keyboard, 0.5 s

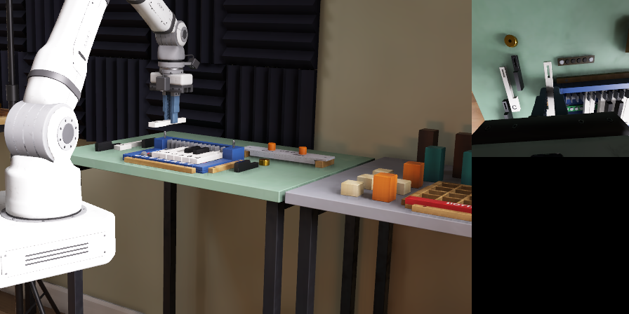R -168 250 1872, 0 100 0, 83 0 -56, 11. Base. Camera 1119, 0 18 98, 100 -3 0

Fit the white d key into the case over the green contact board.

> d3 f9 s89 x4
